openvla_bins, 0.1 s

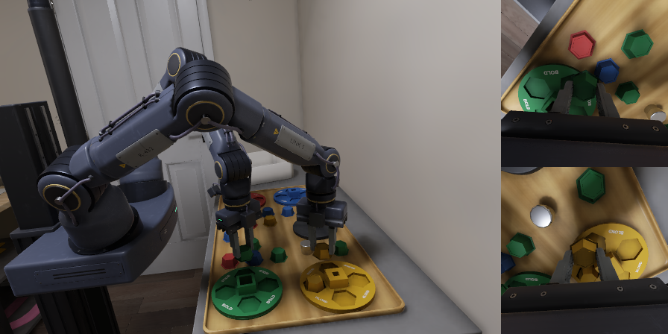R 179 198 727, 10 95 29, 87 6 -49, 35. L -19 211 757, 10 95 29, 73 -27 62, 35. Base. Camera 1289, -10 -95 -29

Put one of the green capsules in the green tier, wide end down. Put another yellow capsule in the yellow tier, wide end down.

131 129 125 128 126 127 68 128 131 121 128 133 129 70 128 128 128
